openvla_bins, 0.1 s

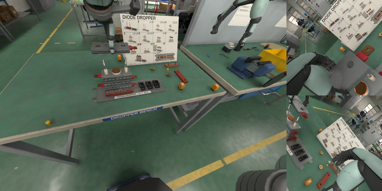R 252 -181 284, -8 65 76, -48 -69 54, 72, tips 13 -3 104, 20 82 105, 5 82 105. L -116 -180 352, -9 65 76, 26 75 -61, 52, tips 13 -7 105, 20 -71 105, 5 -71 105. Base. Camera 396, 9 -65 -76

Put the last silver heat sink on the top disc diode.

128 128 128 128 128 128 229 128 128 128 128 128 128 128 128 128 129 130 130 129 127 127 118 128 128 128 128 128 128 128 128 128 128 128 128
